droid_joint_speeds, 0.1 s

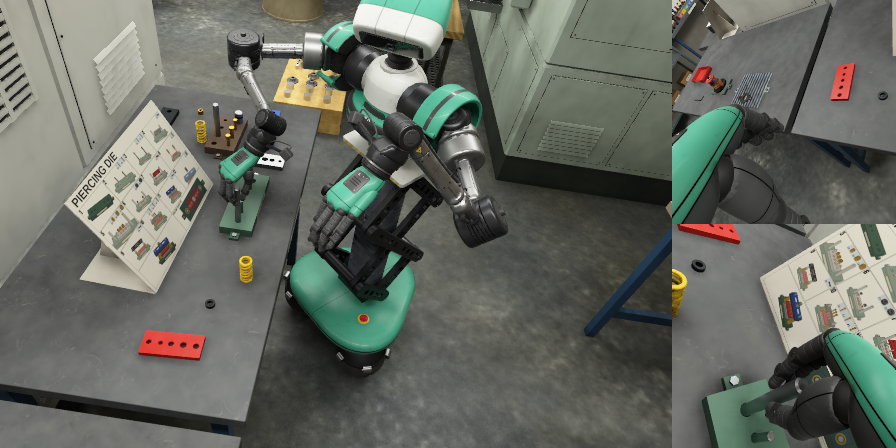R joints 96 36 -96 112 -131 77 -97, 509 -43 969, 4 0 -100, 100 0 4, 11, tips 16 33 125, 24 60 126, 7 59 126, -10 43 56, -22 42 51. L joints 70 59 -23 105 65 -104 25, 500 339 1189, 0 0 -100, -100 0 0, 96, tips 15 12 123, 21 -106 124, 4 -106 125, -13 -107 122, -28 -104 102. Torso joints 272. Base. Camera 964 806 1849, -50 -51 -70, -78 61 11

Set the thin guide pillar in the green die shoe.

[0.02, -0.01, 0.02, -0.02, 0.04, 0.01, -0.02, 0.84, 0.000, 0.000, 0.000, 0.002, 0.019, 0.002, 0.000, 0.011, 0.001, 0.000, 0.000, 0.000, 0.000, 0.000, 0.000, 0.00, 0.00, 0.00, 0.00, 0.00, 0.00, 0.00, 0.00, 0.000, 0.000, 0.000, 0.000, 0.000, 0.000, 0.000, 0.000, 0.000, 0.000, 0.000, 0.000, 0.000, 0.000, 0.000, 0.000, 0.000, 0.000, 0.00]
